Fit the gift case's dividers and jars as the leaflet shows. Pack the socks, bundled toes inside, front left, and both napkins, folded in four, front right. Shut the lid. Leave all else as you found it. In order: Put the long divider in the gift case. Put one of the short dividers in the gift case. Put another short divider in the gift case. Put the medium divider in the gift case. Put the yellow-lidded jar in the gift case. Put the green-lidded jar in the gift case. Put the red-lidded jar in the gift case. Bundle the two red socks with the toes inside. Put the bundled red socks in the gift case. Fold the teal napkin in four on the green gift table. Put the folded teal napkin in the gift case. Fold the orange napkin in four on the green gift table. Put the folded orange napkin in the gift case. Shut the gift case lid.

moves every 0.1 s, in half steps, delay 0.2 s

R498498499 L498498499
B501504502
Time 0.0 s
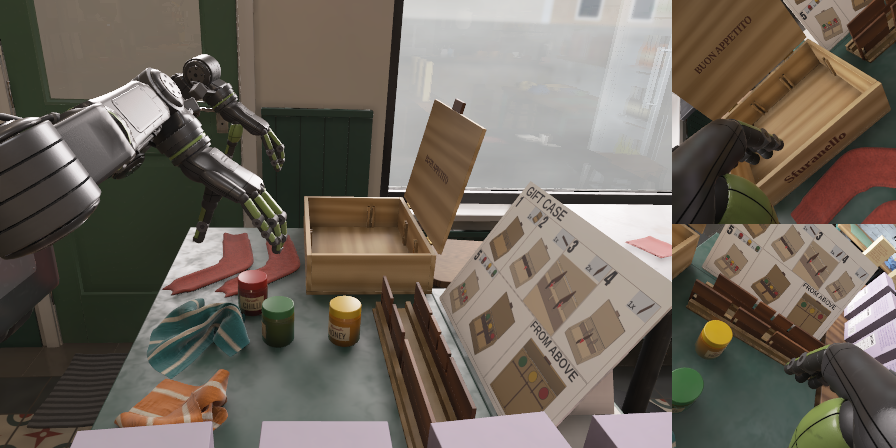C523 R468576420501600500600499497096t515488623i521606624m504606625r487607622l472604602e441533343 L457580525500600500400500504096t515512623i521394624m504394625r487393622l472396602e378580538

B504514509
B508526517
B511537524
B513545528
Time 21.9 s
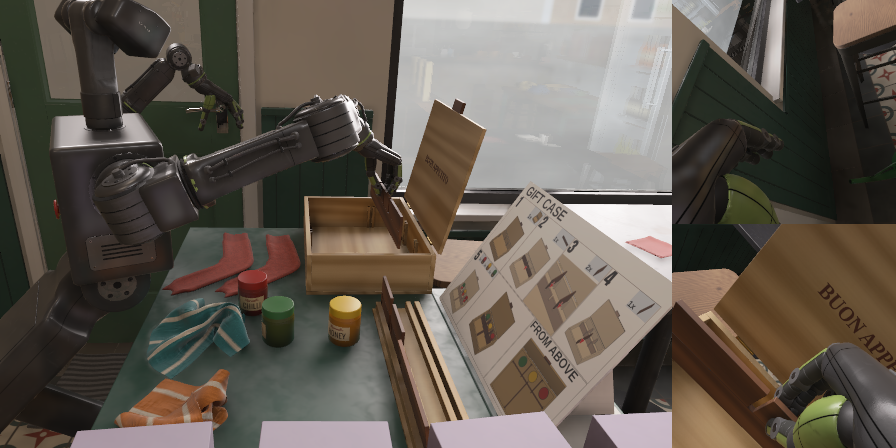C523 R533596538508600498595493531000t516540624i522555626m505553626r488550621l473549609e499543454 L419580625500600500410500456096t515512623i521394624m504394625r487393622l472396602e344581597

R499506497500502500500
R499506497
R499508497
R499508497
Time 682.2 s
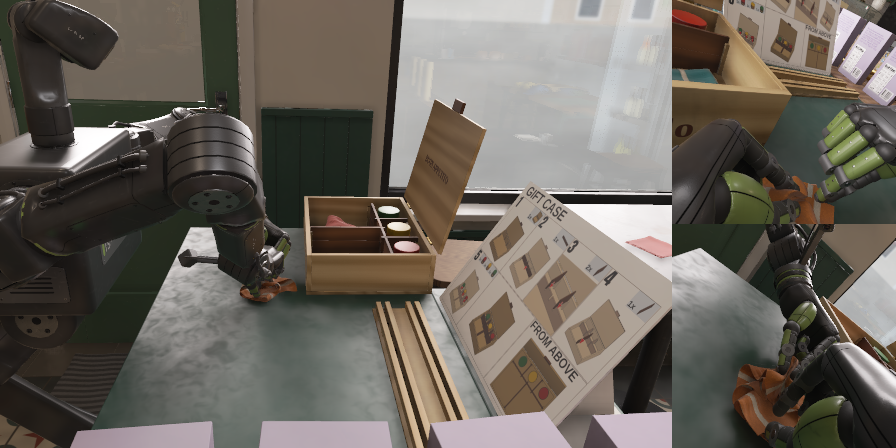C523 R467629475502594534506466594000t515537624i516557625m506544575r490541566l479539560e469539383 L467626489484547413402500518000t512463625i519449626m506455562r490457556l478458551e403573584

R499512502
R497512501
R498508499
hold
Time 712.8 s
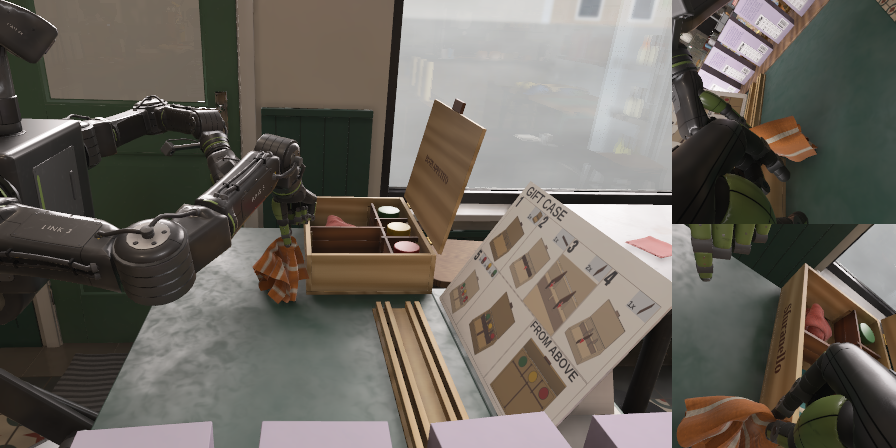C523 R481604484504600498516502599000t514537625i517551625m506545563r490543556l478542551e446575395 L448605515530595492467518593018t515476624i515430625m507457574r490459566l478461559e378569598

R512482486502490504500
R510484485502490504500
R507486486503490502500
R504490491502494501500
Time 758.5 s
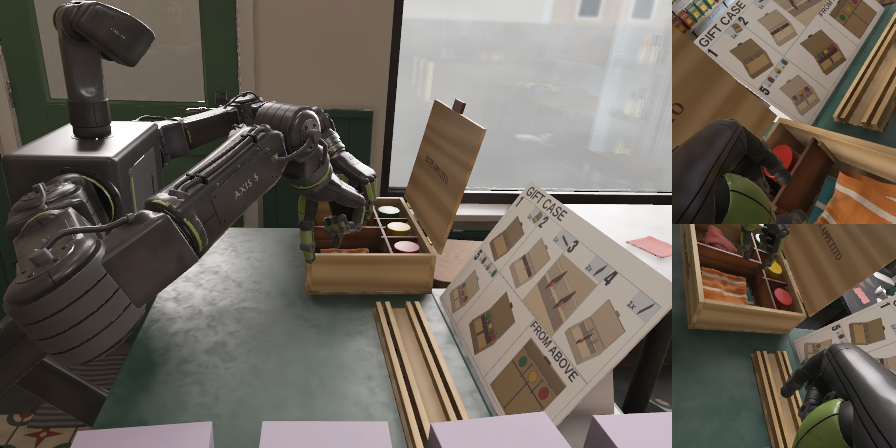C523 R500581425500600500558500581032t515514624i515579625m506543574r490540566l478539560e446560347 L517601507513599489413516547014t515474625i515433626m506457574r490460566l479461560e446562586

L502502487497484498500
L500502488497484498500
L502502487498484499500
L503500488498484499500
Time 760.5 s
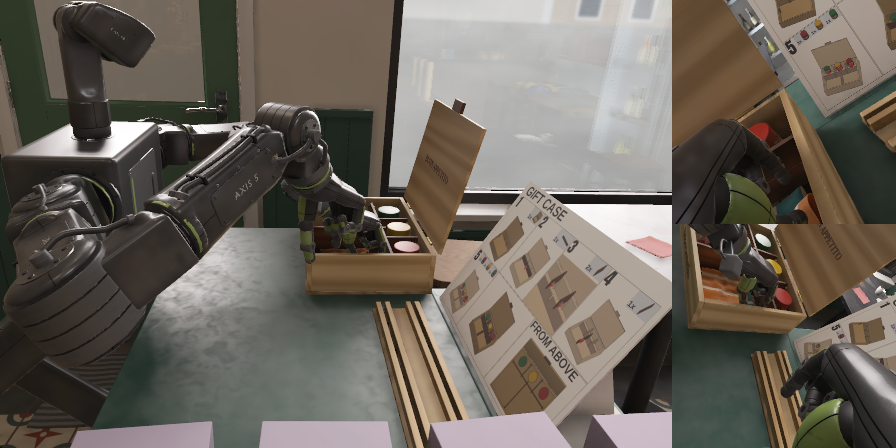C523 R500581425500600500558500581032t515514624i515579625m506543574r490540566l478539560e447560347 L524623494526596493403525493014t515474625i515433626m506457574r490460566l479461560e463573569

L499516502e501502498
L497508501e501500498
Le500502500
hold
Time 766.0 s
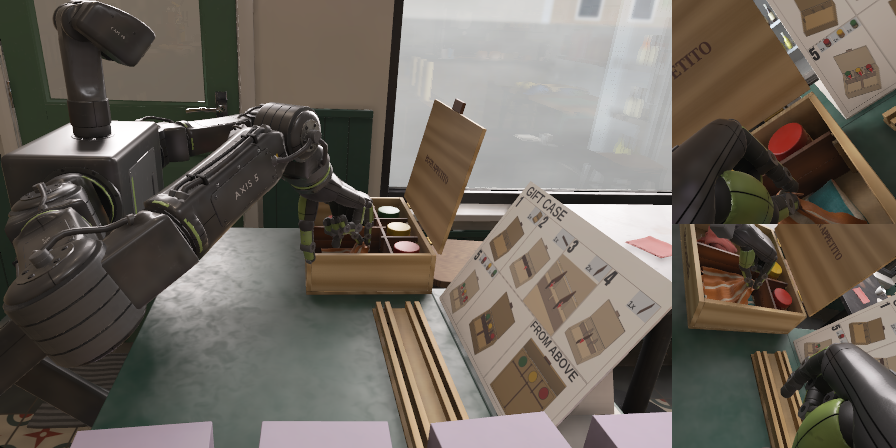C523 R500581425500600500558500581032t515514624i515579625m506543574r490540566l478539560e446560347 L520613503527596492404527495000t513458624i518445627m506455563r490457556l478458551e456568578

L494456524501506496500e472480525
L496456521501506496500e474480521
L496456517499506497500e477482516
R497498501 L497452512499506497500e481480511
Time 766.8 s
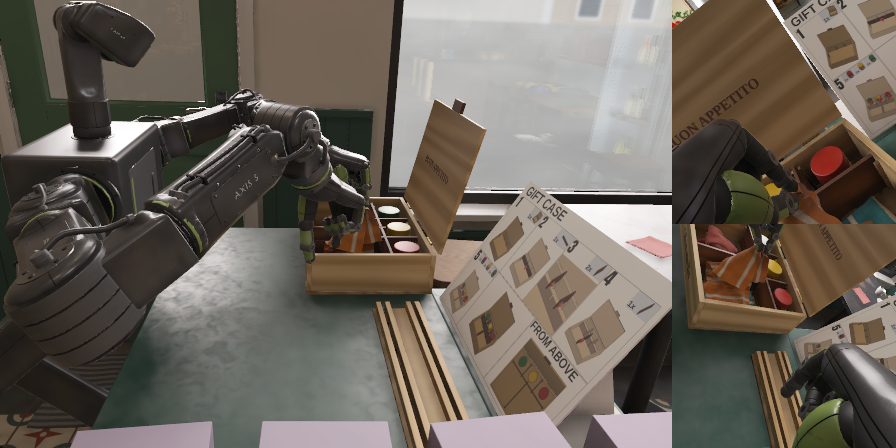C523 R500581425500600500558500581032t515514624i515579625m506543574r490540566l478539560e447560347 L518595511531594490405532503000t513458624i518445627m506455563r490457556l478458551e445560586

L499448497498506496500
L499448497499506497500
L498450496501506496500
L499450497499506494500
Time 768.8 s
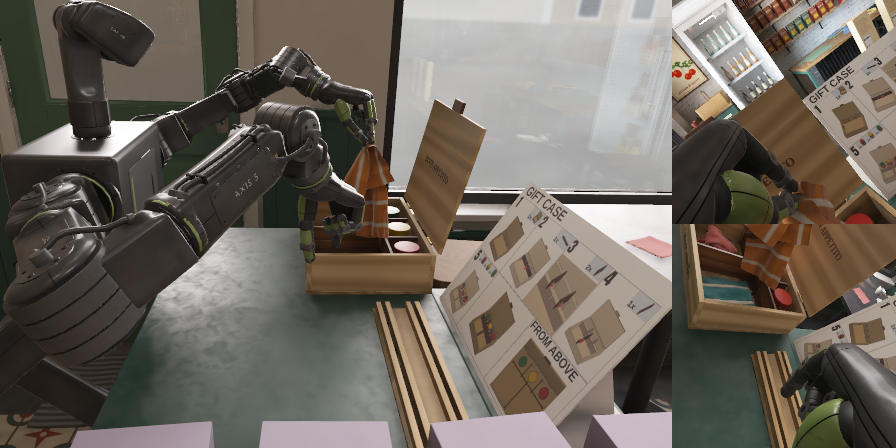C523 R500581425500600500558500581032t515514624i515579625m506543574r490540566l478539560e447560347 L520560509539591484411542517000t513458624i518445627m506455563r490457556l478458551e442549585

hold
hold
hold
hold
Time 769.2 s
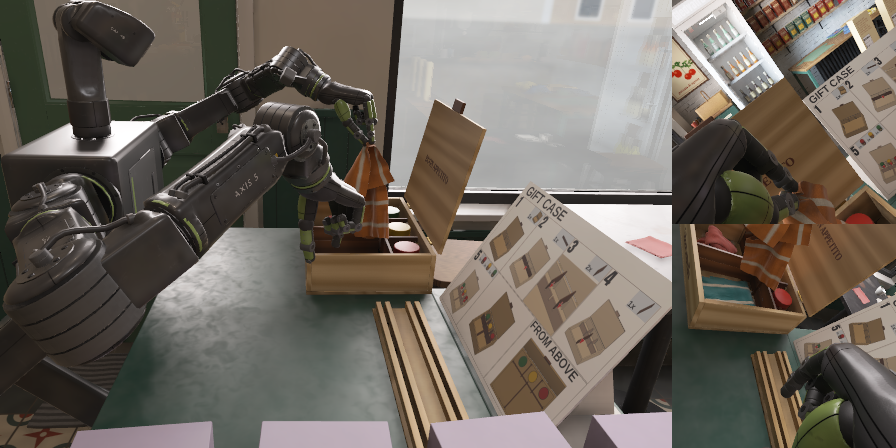C523 R500581425500600500558500581032t515514624i515579625m506543574r490540566l478539560e447560347 L520560509539591484411542517000t513458624i518445627m506455563r490457556l478458551e442549585

hold
hold
hold
hold
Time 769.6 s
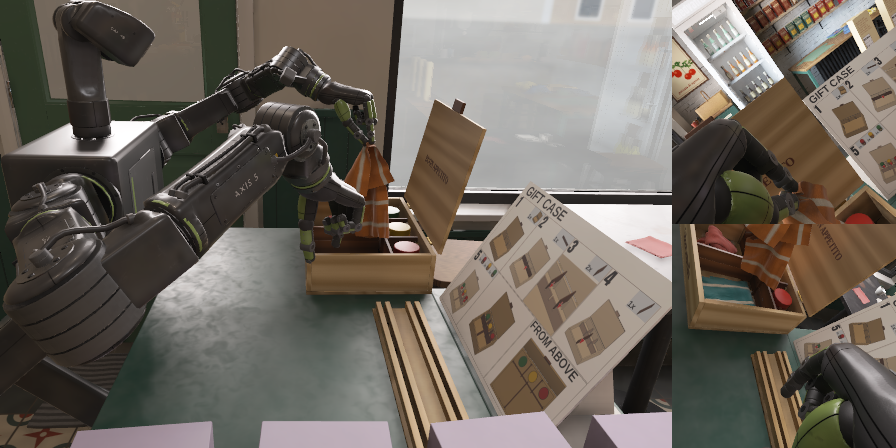C523 R500581425500600500558500581032t515514624i515579625m506543574r490540566l478539560e447560347 L520560509539591484411542517000t513458624i518445627m506455563r490457556l478458551e442549585

L490480501
L483462501
L479456499
L479460499
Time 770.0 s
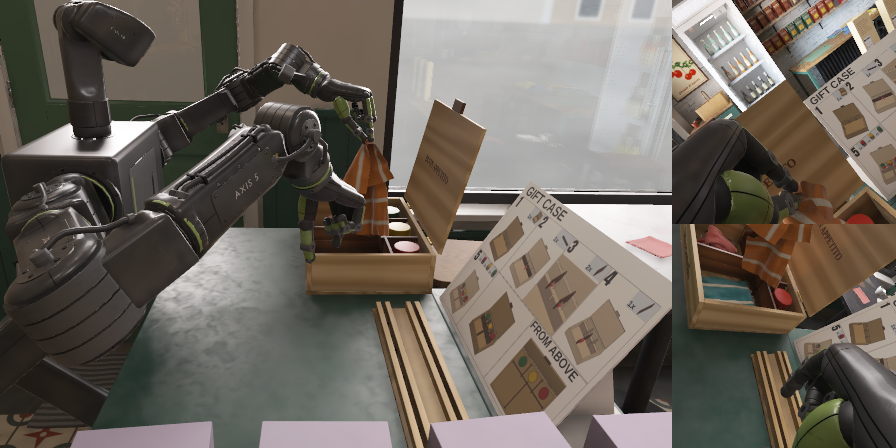C523 R500581425500600500558500581032t515514624i515579625m506543574r490540566l478539560e447560347 L519557509539591484411542517000t513458624i518445627m506455563r490457556l478458551e442548585

L488474500
Le494492501
hold
hold
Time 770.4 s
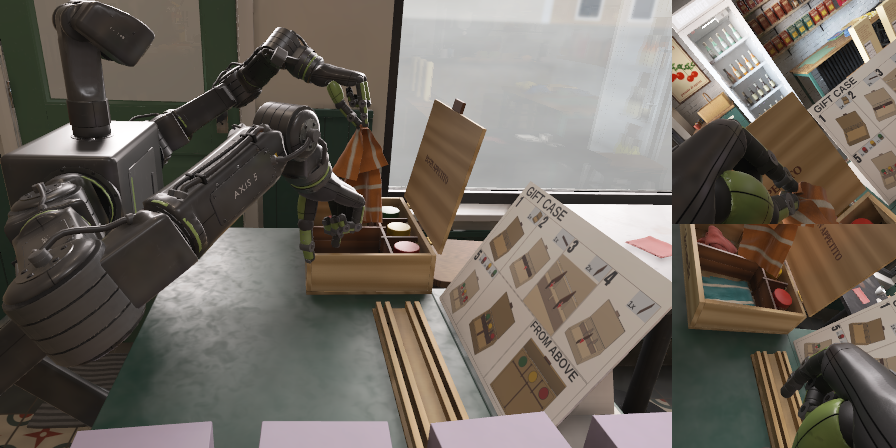C523 R500581425500600500558500581032t515514624i515579625m506543574r490540566l478539560e447560347 L516551508539591484411541517000t513458624i518445627m506455563r490457556l478458551e441545585

hold
hold
hold
L497498501
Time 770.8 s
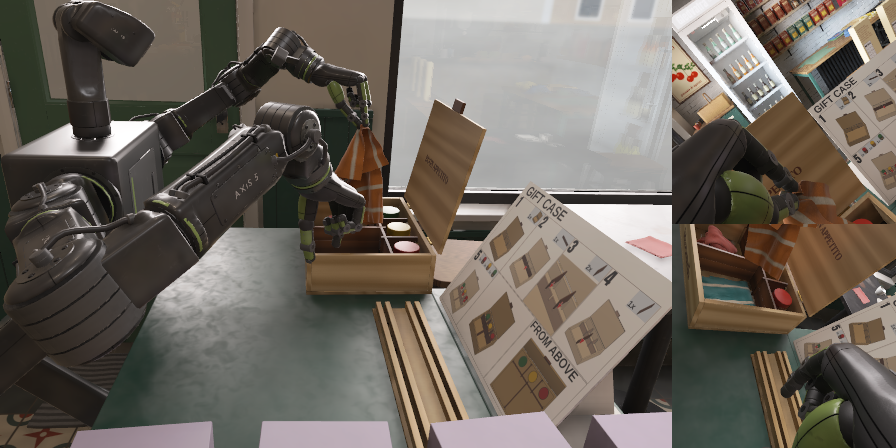C523 R500581425500600500558500581032t515514624i515579625m506543574r490540566l478539560e447560347 L516551509539591484411542517000t513458624i518445627m506455563r490457556l478458551e441544585

B496500500
B485500500
B471500499
B458500499
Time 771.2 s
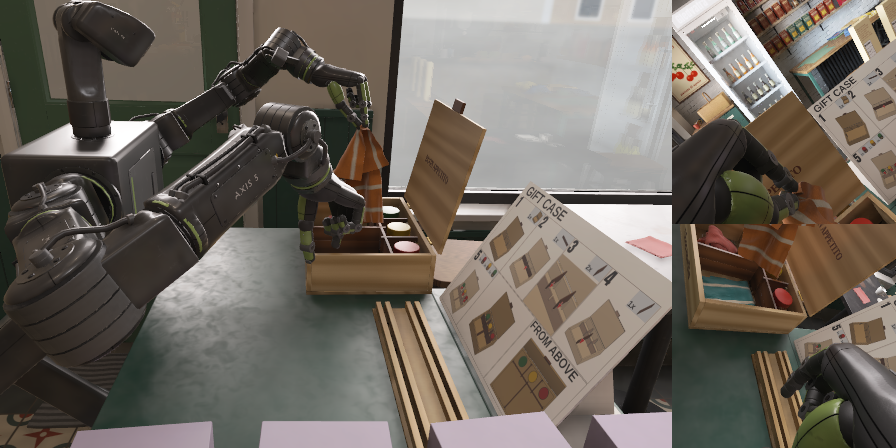C523 R499582425499600500558500581032t515514624i515579625m506543574r490540566l478539560e446560347 L516551509539591484410541517000t513458624i518445627m506455563r490457556l478458551e440544585

B447501499
B442501499
B441500499
B443500499
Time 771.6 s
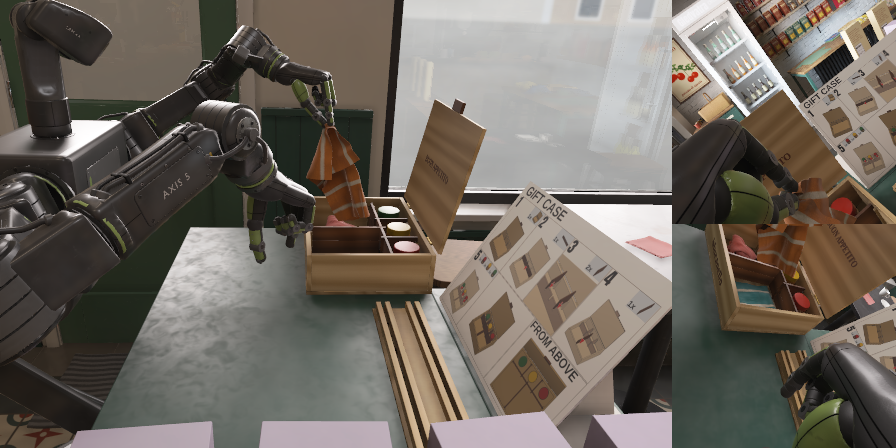C523 R478581423500600500559500581032t515514624i515579625m506543574r490540566l478539560e428560345 L494550507539591484411542517000t513458624i518445627m506455563r490457556l478458551e423544584

B450500499
B460500499
B473500500
B487500500
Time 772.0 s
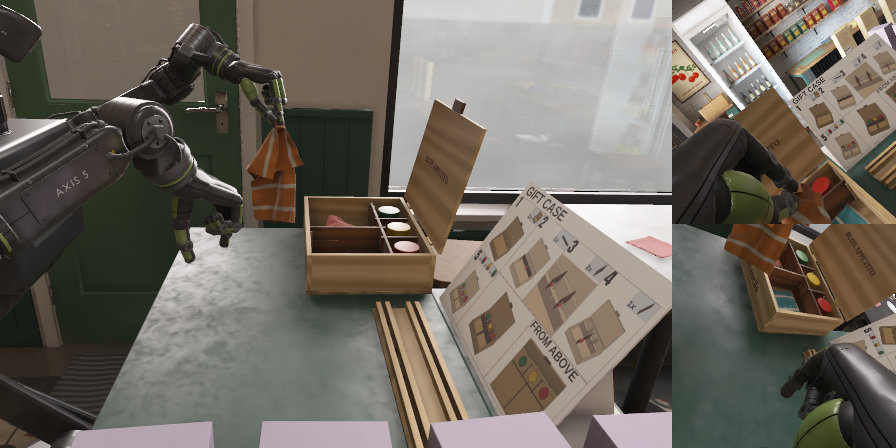C523 R454581421500600500559500581032t515514624i515579625m506543574r490540566l478539560e403560344 L470550504539591484411542517000t513458624i518445627m506455563r490457556l478458551e399544581

hold
hold
hold
hold
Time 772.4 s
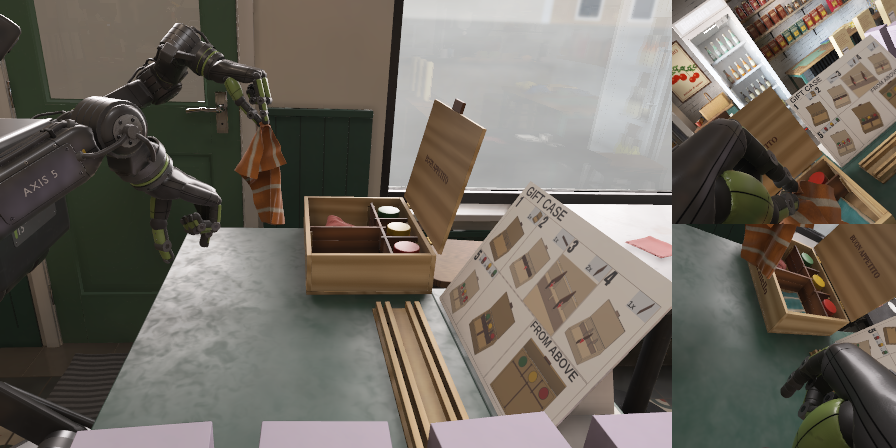C523 R450581421500600500559500581032t515514624i515579625m506543574r490540566l478539560e396560343 L466551504539591484411542517000t513458624i518445627m506455563r490457556l478458551e392544581

hold
hold
hold
hold
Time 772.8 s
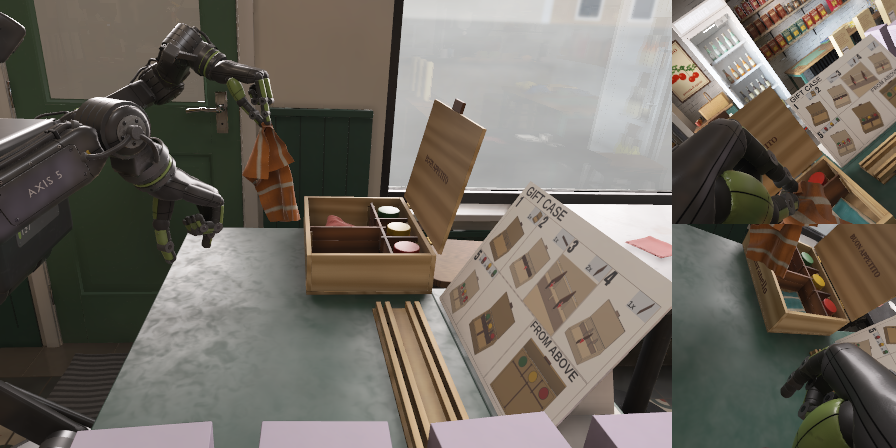C523 R450581421500600500559500581032t515514624i515579625m506543574r490540566l478539560e396560343 L466551504539591484411542517000t513458624i518445627m506455563r490457556l478458551e392544581

L497498501
hold
R496496499
hold
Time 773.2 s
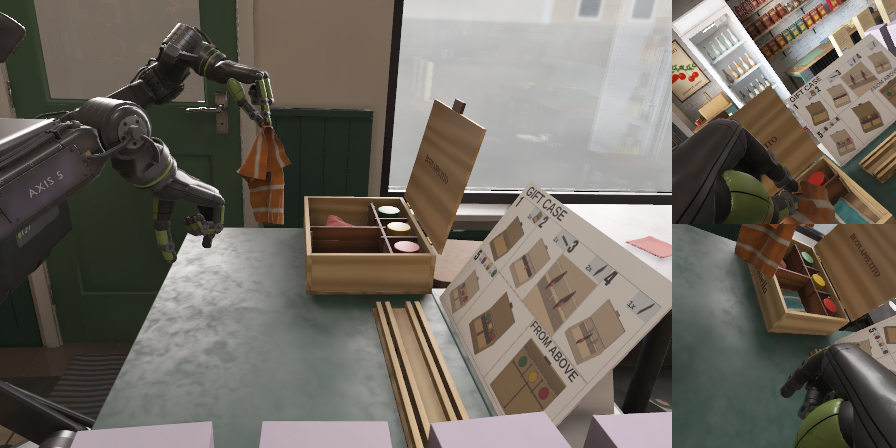C523 R450581421500600500559500581032t515514624i515579625m506543574r490540566l478539560e396560343 L466551504539591484411541517000t513458624i518445627m506455563r490457556l478458551e392544581

R497498501
hold
hold
hold
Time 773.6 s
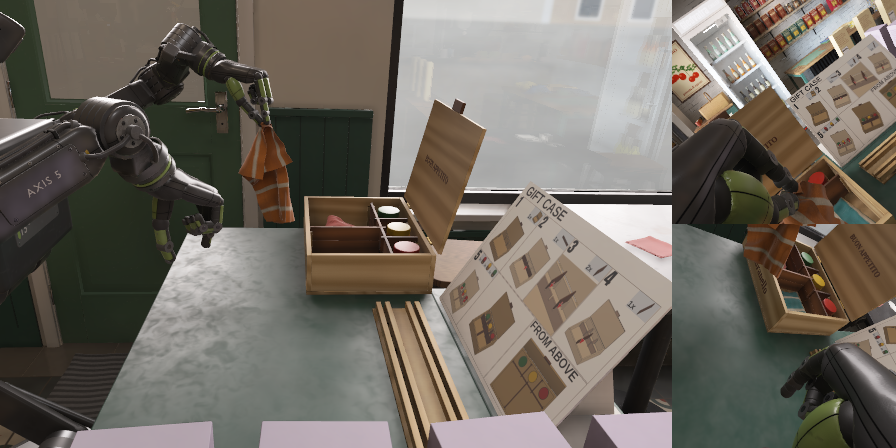C523 R450581421500600500559500581032t515514624i515579625m506543574r490540566l478539560e396560343 L466551504539591484411542517000t513458624i518445627m506455563r490457556l478458551e392544581

hold
hold
hold
hold
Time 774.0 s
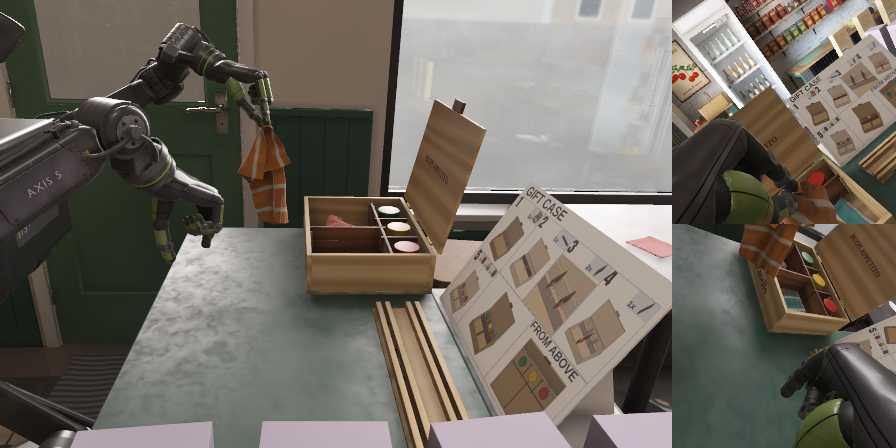C523 R450581421500600500559500581032t515514624i515579625m506543574r490540566l478539560e396560343 L466551504539591484411542517000t513458624i518445627m506455563r490457556l478458551e392544581

hold
hold
hold
hold
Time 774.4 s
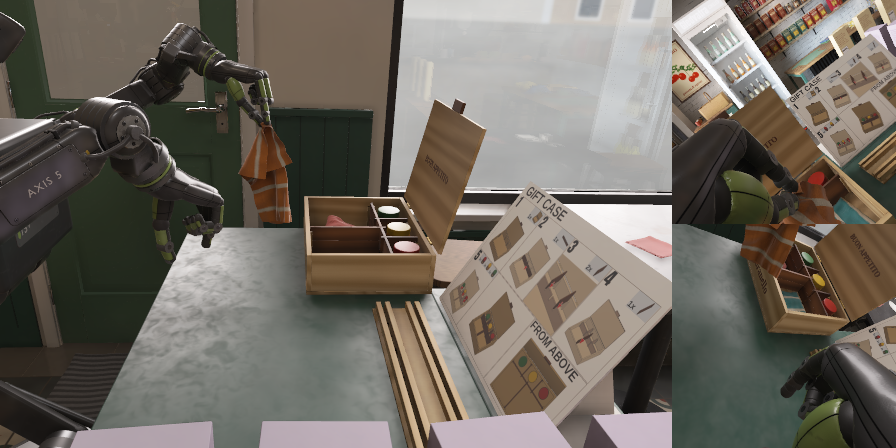C523 R450581421500600500559500581032t515514624i515579625m506543574r490540566l478539560e396560343 L466551504539591484411542517000t513458624i518445627m506455563r490457556l478458551e392544581

hold
hold
hold
hold
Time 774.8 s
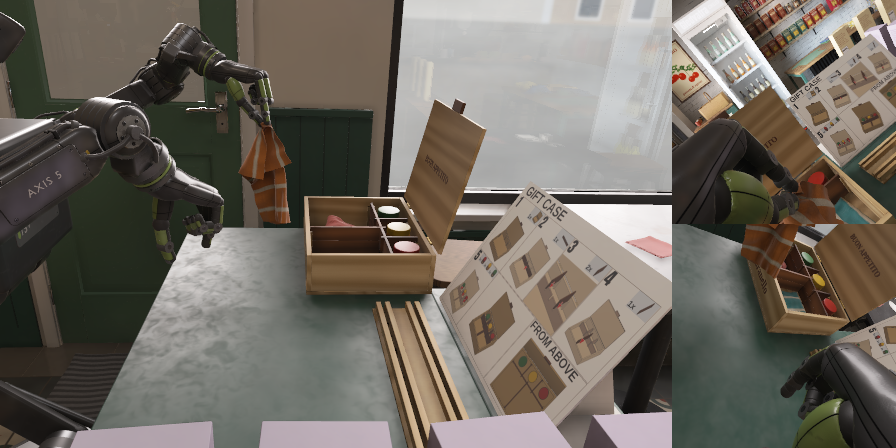C523 R450581421500600500559500581032t515514624i515579625m506543574r490540566l478539560e396560343 L466551504539591484411541517000t513458624i518445627m506455563r490457556l478458551e392544581

hold
hold
hold
hold
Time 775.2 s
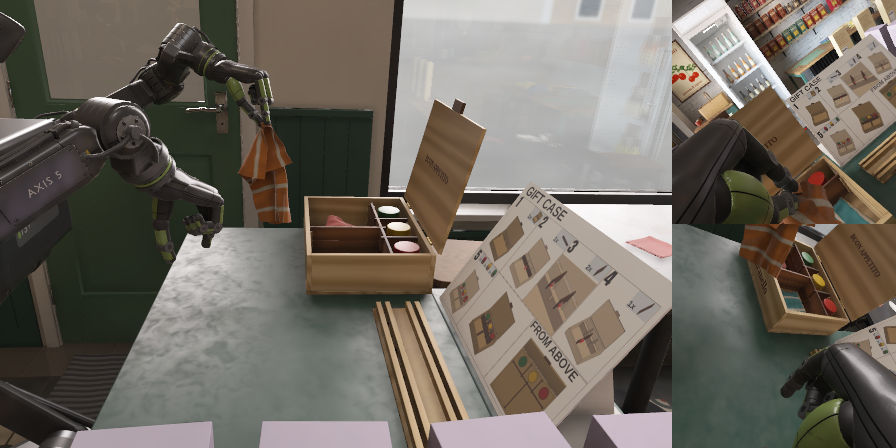C523 R450581421500600500559500581032t515514624i515579625m506543574r490540566l478539560e396560343 L466551504539591484411541517000t513458624i518445627m506455563r490457556l478458551e392544581

hold
hold
hold
hold
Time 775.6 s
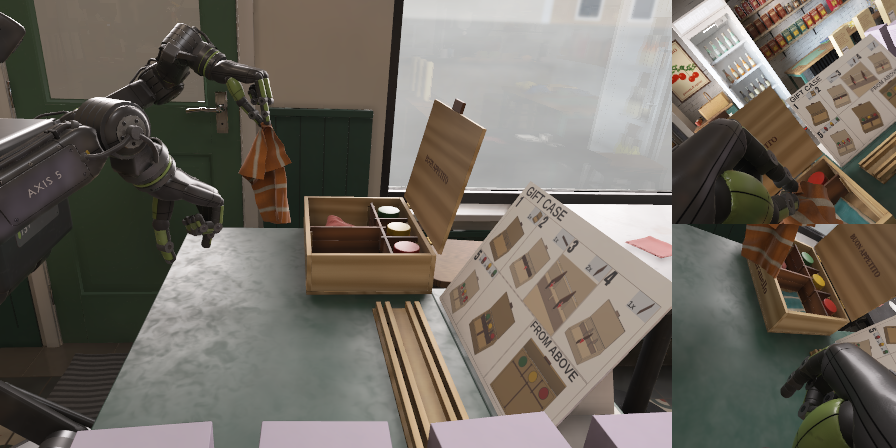C523 R450581421500600500559500581032t515514624i515579625m506543574r490540566l478539560e396560343 L466551504539591484411542517000t513458624i518445627m506455563r490457556l478458551e392544581

hold
hold
hold
hold
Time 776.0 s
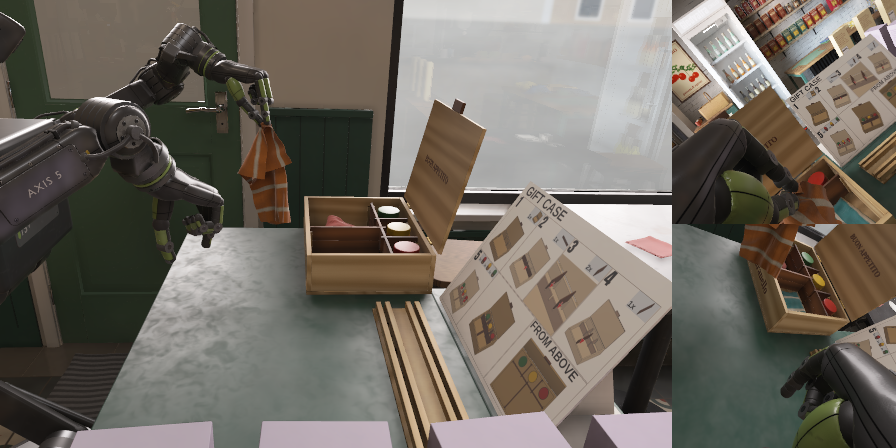C523 R450581421500600500559500581032t515514624i515579625m506543574r490540566l478539560e396560343 L466551504539591484411542517000t513458624i518445627m506455563r490457556l478458551e392544581

hold
hold
hold
R501498506502502501500t500506500i500496500
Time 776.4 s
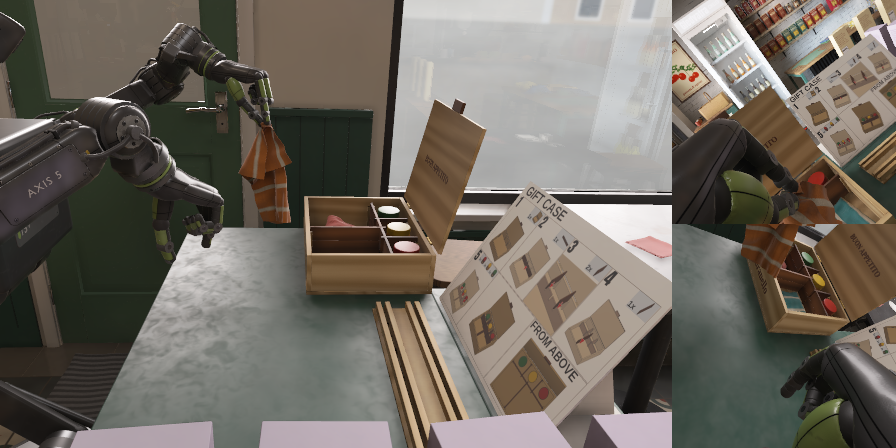C523 R450581421500600500559500581032t515514624i515579625m506543574r490540566l478539560e396560343 L466551504539591484411542517000t513458624i518445627m506455563r490457556l478458551e392544581

R503500509505504503500i500495500
R508504517509508504500t500505500i500495500
R512506525511510505500t500501500i500499500
R515506531513512506500t500505499i500495499m500500499r500500499l500500499
R516508534514514507500t500501500i500498500m499500500r500501500l501500500
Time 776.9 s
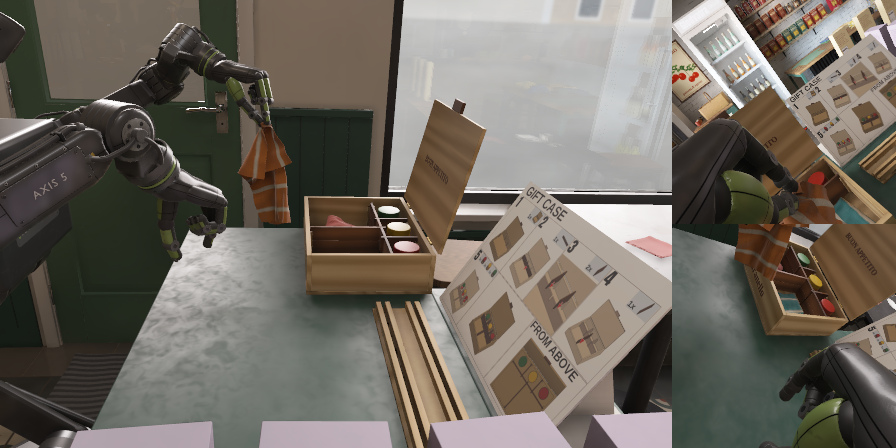C523 R451582423498600504562498579024t515520624i515574625m506543574r490540566l478539560e397561344 L466551504539591484411542517000t513458624i518445627m506455563r490457556l478458551e392544581

R517508533516516508500t500505500i500495500r500500499l501500500
R517508533516516508500t500499501i500502501m500500501r500500501
R517508533516514508500i500501500
R519508534516514508500t500498500
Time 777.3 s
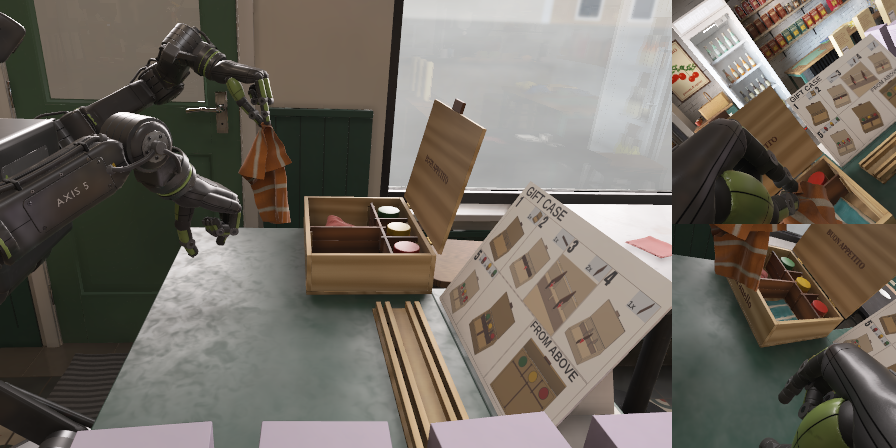C523 R455584431493599515570494572020t515523624i515571625m506543574r490540566l479539559e401562346 L466551504539591484411541517000t513458624i518445627m506455563r490457556l478458551e392544581

R518508535516514508500
R516510534516514508500
R517508533516516508500
R517508533516516508500
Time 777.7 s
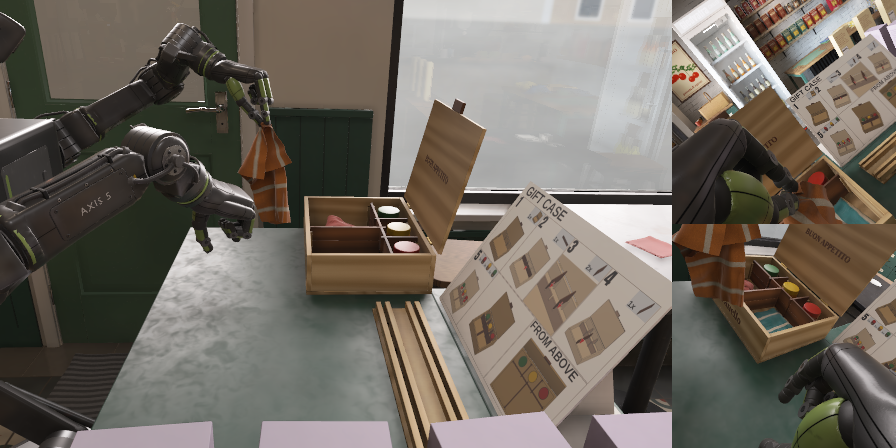C523 R459586439488595528577491563021t515522624i515572625m506543574r490540566l479539559e405563349 L466551504539591484411542517000t513458624i518445627m506455563r490457556l478458551e392544581

R517508533516514508500e514502512
R515510531516514508500
R515508531514514507500
R516510534514514507500
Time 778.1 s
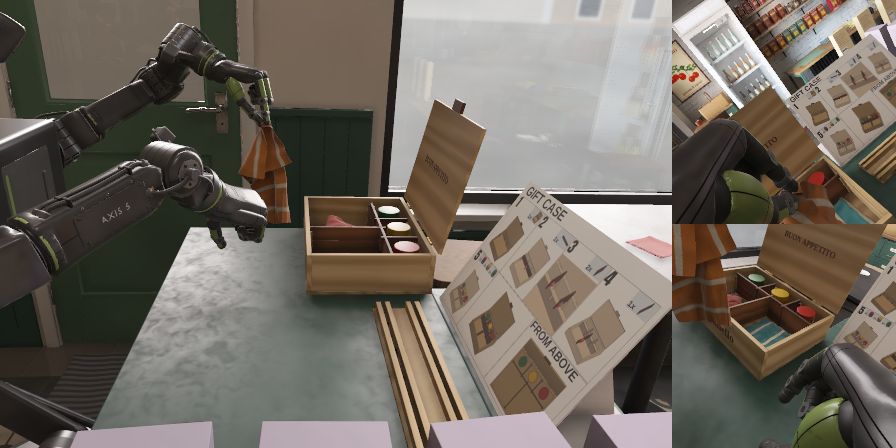C523 R463588447486590541585490552021t515522624i515572625m506543574r490540566l479539559e408564351 L466551504539591484411542517000t513458624i518445627m506455563r490457556l478458551e392544581

R516510534516516508500
R517508533516516508500
R517508533516514508500
R517510533516514508500
